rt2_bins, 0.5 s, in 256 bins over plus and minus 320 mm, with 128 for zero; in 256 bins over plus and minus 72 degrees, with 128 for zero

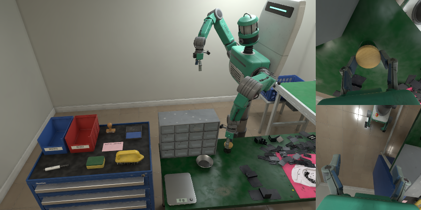R 385 -111 455, 0 0 -100, 0 100 0, 116. L 258 413 72, 0 0 -100, -65 -76 0, 57. Base. Camera 804 1527 1145, -4 -85 -53, -100 7 -4

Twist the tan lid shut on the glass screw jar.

0 128 128 128 128 128 128 0 128 128 128 128 127 36 150 128 128 128
